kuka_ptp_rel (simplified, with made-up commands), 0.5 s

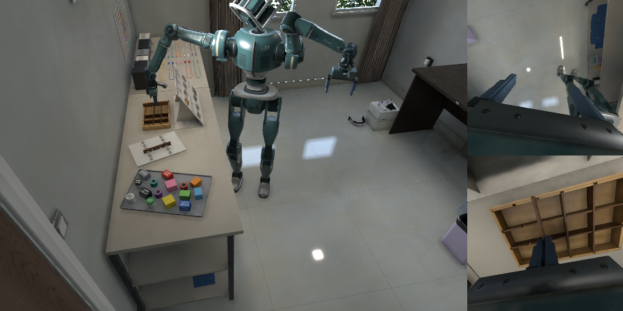R joints 40 105 -93 85 -67 42 -144, 176 -653 890, -1 0 -100, 92 40 -1, 3. L joints 140 -10 110 108 43 72 99, 313 475 1216, 0 0 -100, 0 -100 0, 110. Torso joints 498. Base. Camera 1710 268 1984, -71 -17 -68, -24 97 0

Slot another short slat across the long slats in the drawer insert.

R: PTP_REL {A1 -1.74, A2 -1.09, A3 -1.12, A4 1.20, A5 -4.09, A6 -6.50, A7 4.00}
R: GRIP(0.0)
